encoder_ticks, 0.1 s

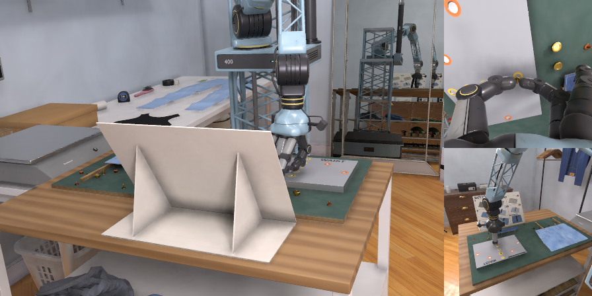R joints -39 55 -12 92 14 32 36, 704 364 46, 7 -1 -100, 96 -27 7, 5, tips 0 -16 158, 30 115 165, 0 12 160, -30 115 164. Torso joints 580. Base. Camera 1952 777 520, -86 -43 -29, -43 90 -7
1610,2671,1914,3090,2202,2413,2462,5,0,-16,158,30,115,165,0,12,160,-30,115,164,580,0,0,2048

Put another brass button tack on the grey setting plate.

1612,2675,1915,3089,2202,2409,2461,1,0,-15,157,30,115,165,0,9,159,-30,115,164,580,0,0,2048
